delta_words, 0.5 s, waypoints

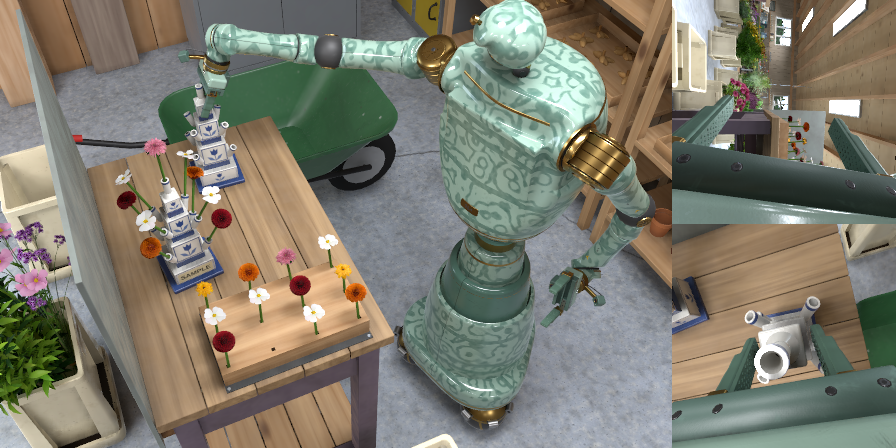R -400 1211 1508, -40 90 -16, -35 1 94, 60. L 527 1547 1057, -67 -17 -73, 4 -98 20, 110. Base. Camera 2330, -2 75 66, 100 3 0

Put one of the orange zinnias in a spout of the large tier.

R right 28 up 50 away 4 cw 1 close 37 B500500500
